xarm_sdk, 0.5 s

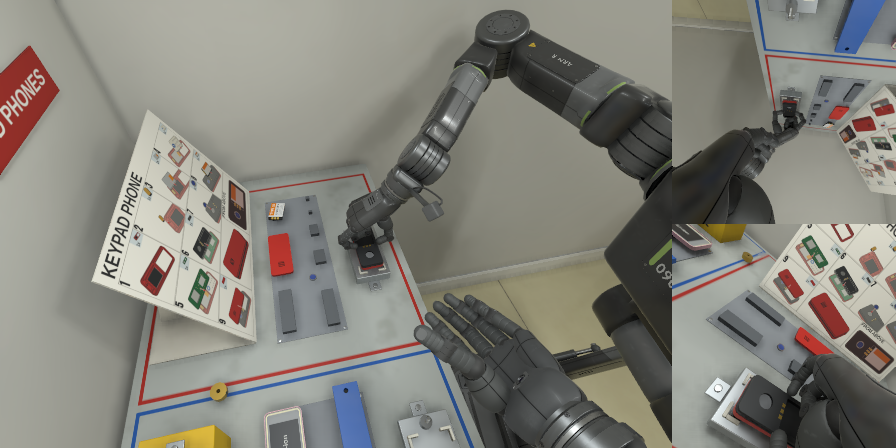R 458 -255 891, -2 1 -100, 99 16 -2, 25, tips 16 20 107, 16 75 108, 6 45 63, -10 43 56, -22 41 51. L 431 32 1126, 69 -70 17, 33 52 79, 96, tips 15 25 116, 21 -117 117, 4 -119 118, -13 -119 114, -27 -113 96. Base. Camera 526 195 1470, -1 -67 -74, -100 4 -3
right.set_servo_cartesian([457.7, -255.2, 891.2, -179.0, -1.0, 99.4])
right.set_gripper_position(219)
right.move_thumb(15.9, 20.0, 106.7)
right.move_index(16.2, 74.7, 108.4)
right.move_middle(6.4, 44.8, 63.0)
right.move_ring(-10.1, 42.7, 55.9)
right.move_little(-21.8, 41.4, 50.7)
left.set_servo_cartesian([431.1, 31.9, 1126.0, 78.1, 36.3, 37.6])
left.set_gripper_position(850)
left.move_thumb(14.9, 24.5, 116.2)
left.move_index(21.0, -117.5, 117.2)
left.move_middle(3.7, -118.7, 117.9)
left.move_ring(-12.6, -119.1, 114.5)
left.move_little(-27.4, -112.5, 96.3)
base.move(0.0, 0.0, 0.0)

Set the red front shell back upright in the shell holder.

right.set_servo_cartesian([458.9, -256.0, 890.6, -179.0, -1.0, 99.4])
right.set_gripper_position(87)
right.move_thumb(16.1, 31.1, 103.1)
right.move_index(18.2, 61.7, 103.4)
right.move_middle(6.4, 44.3, 63.6)
right.move_ring(-10.7, 42.2, 56.4)
right.move_little(-21.1, 40.9, 51.5)
left.set_servo_cartesian([430.8, 31.1, 1125.3, 78.2, 36.3, 37.6])
left.move_thumb(14.3, 25.1, 115.9)
left.move_middle(3.8, -119.1, 118.2)
left.move_ring(-12.5, -118.4, 114.2)
left.move_little(-28.2, -115.1, 93.4)
base.move(0.0, 0.1, 0.0)
